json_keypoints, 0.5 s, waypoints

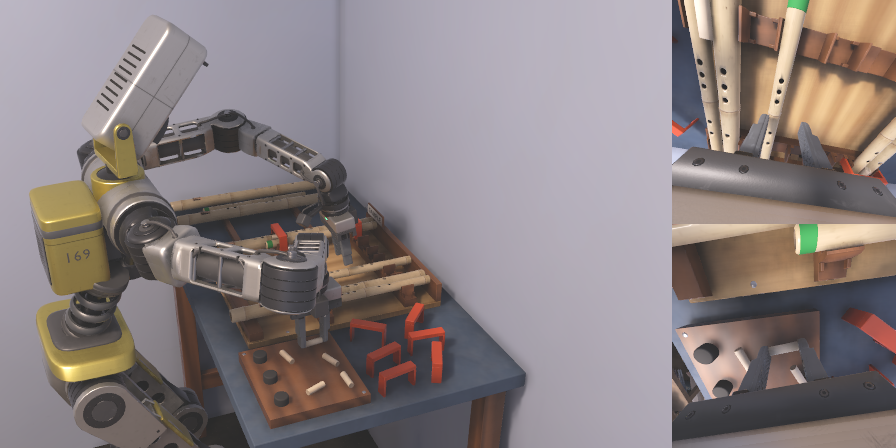R 338 -252 48, 0 0 -100, 100 0 0, 39. L 517 -46 95, 17 -2 -99, 10 99 0, 42. Base. Camera -226 -1457 988, 41 79 -45, 89 -46 0
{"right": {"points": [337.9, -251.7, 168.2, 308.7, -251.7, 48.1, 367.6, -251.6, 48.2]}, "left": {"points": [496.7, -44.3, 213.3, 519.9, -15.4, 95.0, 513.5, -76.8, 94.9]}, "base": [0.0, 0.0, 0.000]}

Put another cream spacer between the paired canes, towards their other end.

{"right": {"points": [401.3, -228.2, 225.0, 374.8, -227.9, 105.0, 427.7, -229.8, 105.0]}, "left": {"points": [466.1, 93.0, 231.0, 482.6, 122.0, 111.7, 476.2, 60.6, 111.9]}}
